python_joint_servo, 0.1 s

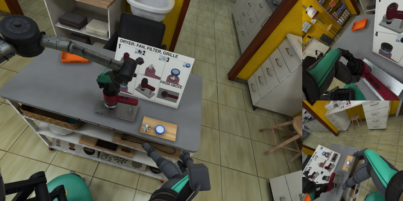R joints 59 61 -29 124 -107 77 -66, 483 -147 379, 25 83 -50, 78 -48 -39, 96, tips 15 -12 123, 21 106 124, 4 106 125, -13 107 122, -28 104 102. L joints 103 34 -110 79 86 -112 153, 512 265 169, -1 0 -100, 37 -93 0, 57, tips 16 -11 124, 24 -83 125, 6 -82 126, -10 -43 56, -22 -42 51. Torso joints 325. Base. Camera 322 -208 760, 44 44 -79, 83 -53 16
right.servo_j([1.036, 1.072, -0.513, 2.173, -1.870, 1.350, -1.156])
right.gripper.move(0.096)
right.move_thumb(0.015, -0.012, 0.123)
right.move_index(0.021, 0.106, 0.124)
right.move_middle(0.004, 0.106, 0.125)
right.move_ring(-0.013, 0.107, 0.122)
right.move_little(-0.028, 0.104, 0.102)
left.servo_j([1.805, 0.585, -1.915, 1.373, 1.493, -1.954, 2.667])
left.gripper.move(0.057)
left.move_thumb(0.016, -0.011, 0.124)
left.move_index(0.024, -0.083, 0.125)
left.move_middle(0.006, -0.082, 0.126)
left.move_ring(-0.010, -0.043, 0.056)
left.move_little(-0.022, -0.042, 0.051)
torso.move(0.325)
base.move(0.000, 0.000, 0.000)

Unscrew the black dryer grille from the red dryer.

right.servo_j([1.034, 1.072, -0.514, 2.174, -1.871, 1.349, -1.155])
left.servo_j([1.857, 0.687, -1.952, 1.601, 1.320, -1.830, 2.395])
left.gripper.move(0.065)
left.move_thumb(0.015, -0.008, 0.124)
left.move_index(0.024, -0.087, 0.125)
left.move_middle(0.006, -0.087, 0.125)
left.move_ring(-0.010, -0.043, 0.059)
left.move_little(-0.022, -0.041, 0.054)
